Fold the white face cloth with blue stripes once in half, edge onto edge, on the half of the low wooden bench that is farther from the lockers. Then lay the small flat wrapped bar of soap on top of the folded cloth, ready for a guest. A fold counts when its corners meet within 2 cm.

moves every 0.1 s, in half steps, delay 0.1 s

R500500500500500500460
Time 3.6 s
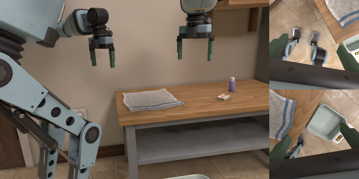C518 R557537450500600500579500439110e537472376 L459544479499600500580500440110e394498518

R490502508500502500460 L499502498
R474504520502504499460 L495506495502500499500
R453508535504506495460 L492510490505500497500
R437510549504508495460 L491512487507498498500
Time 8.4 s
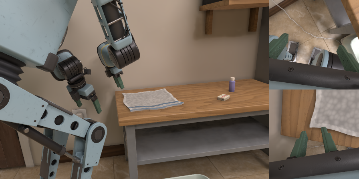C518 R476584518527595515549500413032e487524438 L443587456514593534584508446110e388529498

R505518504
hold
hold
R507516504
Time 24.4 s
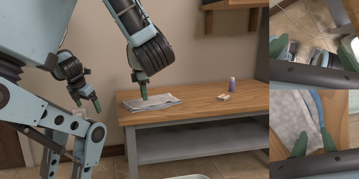C518 R501582465509600501509500400032e508523389 L443587456514593534584508446110e388529498

R456504486501516498500
R479502494500508500500
hold
R500500500
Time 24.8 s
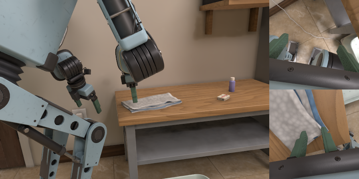C518 R495583464510600500502500400032e503525388 L443587456514593534584508446110e388529498

hold
R499502502
R496516507
R493528511
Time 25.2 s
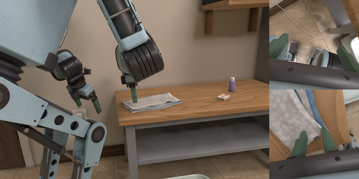C518 R495584464510600500502500400032e503525388 L443587456514593534584508446110e388529498

R494532509e495504509
R496530501e499502504
R497526495
R498520493
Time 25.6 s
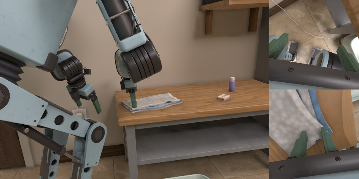C518 R494591465510600500502500400032e502526389 L443587456514593534584508446110e388529498

R499512496
hold
R501502498
R501498496
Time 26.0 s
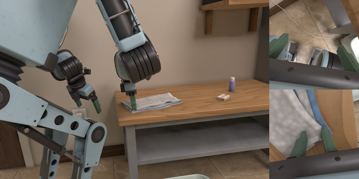C518 R493592464510600500502500400032e501526389 L443587456514593534584508446110e388529498

R501480498
R500460500
R501452502
R501458502
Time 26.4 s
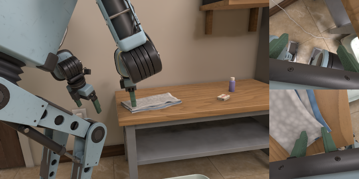C518 R494585464510600500502500400032e503526388 L443587456514593534584508446110e388529498

R500476500
R500492500
hold
hold
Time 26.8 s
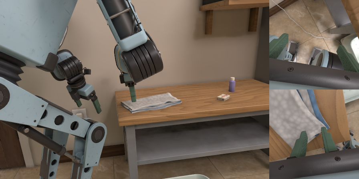C518 R494582464510600500502500400032e503525388 L443587456514593534584508446110e388529498

R526500505501494496530
R556498507503486490500e537484502
R586498511504480485500e550474499
R604498514505476481500e552470498
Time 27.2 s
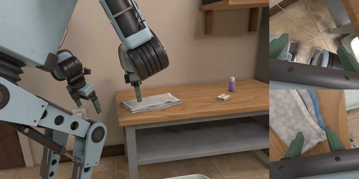C518 R505581466516599503511501401062e510522388 L443587456514593534584508446110e388529498

R612498516505474481500e553468496
R614498514505474481500e549466495
R616498515505474481500e545466496
R614498516505474481500e540468496
